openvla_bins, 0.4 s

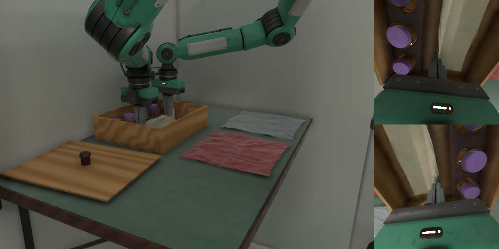R -67 -45 1171, -1 95 31, -88 -15 45, 2. L -146 0 1031, -1 95 31, 88 15 -45, 2. Base. Camera 371, 1 -95 -31

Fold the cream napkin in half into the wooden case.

117 139 138 128 128 128 0 118 140 138 128 128 128 0 128 128 128
